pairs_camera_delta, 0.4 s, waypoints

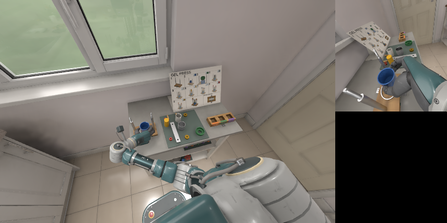R -141 104 716, -10 -29 95, 99 -9 8, 52, tips 15 14 124, 23 82 125, 6 80 125, -10 42 56, -22 41 51. Base. Head -26 51. Camera 736, 0 -63 -78

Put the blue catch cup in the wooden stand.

position x=-17 y=-2 z=+39 rotation rx=-0.2 ry=-1.6 rz=-1.5 grip=-15 thumb thumb_x=+1 thumb_y=+17 thumb_z=-3 index index_x=-1 index_y=-10 index_z=-1 middle middle_x=+0 middle_y=-7 middle_z=-2 ring ring_x=+0 ring_y=+0 ring_z=+0 little little_x=+0 little_y=+0 little_z=+0 | base forward=+0 left=+0 turn_left=+0.0 | head pan=+0.1 tilt=+0.0
